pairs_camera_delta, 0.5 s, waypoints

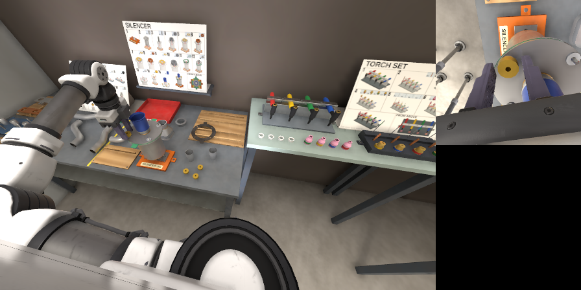R -354 -49 578, -1 67 75, 2 -75 67, 35. Base. Head 11 49. Camera 611, 0 -66 -75

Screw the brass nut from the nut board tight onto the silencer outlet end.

position x=-6 y=-5 z=-12 rotation rx=+0.1 ry=-32.1 rz=-36.3 | base forward=+0 left=+0 turn_left=+0.0 | head pan=-0.1 tilt=+0.0
